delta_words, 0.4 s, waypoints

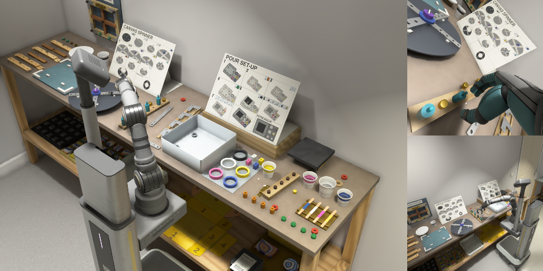R -352 1294 1922, 0 100 0, 22 0 97, 37, tips 13 15 104, 20 64 105, 6 64 105. Base. Camera 2248, 0 61 79, 100 1 0

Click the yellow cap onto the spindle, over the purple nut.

R right 5 up 3 near 3 cw 1 close 2t500502500i500497500m500498500 B500501500
